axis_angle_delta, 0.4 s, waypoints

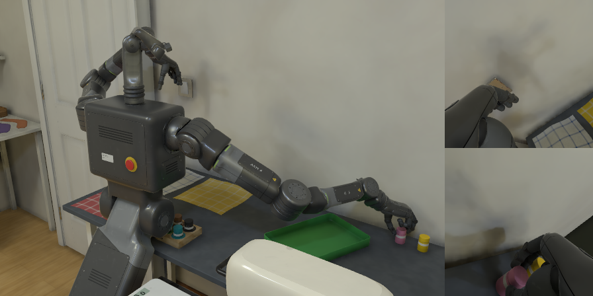R 448 -760 48, 14 -20 -97, 55 -80 24, 25, tips 15 27 124, 24 65 125, 6 68 125, -10 40 63, -21 39 57. L 419 201 445, 0 0 -100, -99 10 0, 96, tips 15 12 123, 21 -106 124, 4 -106 125, -13 -107 122, -28 -104 102. Base. Camera -977 -951 831, 79 51 -35, 54 -84 0

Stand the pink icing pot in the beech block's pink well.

right position: 0.0 0.0 0.6; rotation: 0.33 -0.31 0.89 0.5; gripper: 1.0; thumb: 0.1 1.6 -0.4; index: -0.1 -0.9 -0.2; middle: 0.0 -0.9 -0.2; ring: 0.0 0.0 -0.5; little: 0.0 0.0 -0.3
left position: 0.0 0.0 0.0; rotation: -0.01 -0.07 1.00 0.9
base: 0.0 0.0 0.0
